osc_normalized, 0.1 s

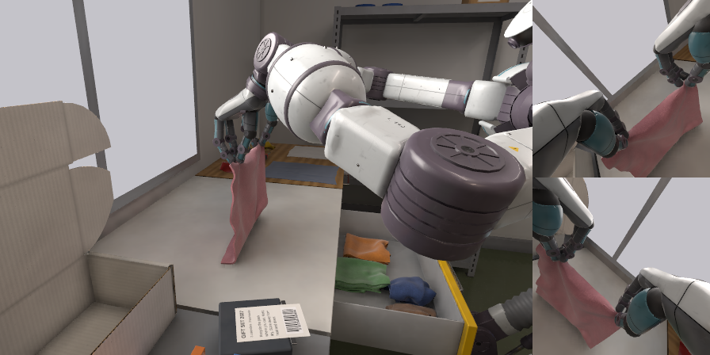R 819 -63 1063, 1 0 -100, 98 20 1, 0, tips 23 52 151, 29 73 155, 6 68 153. L 825 135 1066, 0 0 -100, -98 21 0, 0, tips 22 -51 153, 30 -62 154, 6 -65 155. Base. Camera 571 898 1273, 22 -92 -31, -97 -23 1

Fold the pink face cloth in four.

[-0.049, -0.005, -0.045, 0.000, 0.000, 0.000, 1.00, 0.000, 0.000, 0.000, 0.000, 0.000, 0.000, 0.000, 0.000, 0.000, -0.048, -0.007, -0.048, 0.000, 0.000, 0.000, 1.00, 0.000, 0.000, 0.000, 0.000, 0.000, 0.000, 0.000, 0.000, 0.000, 0.000, 0.000, 0.000]
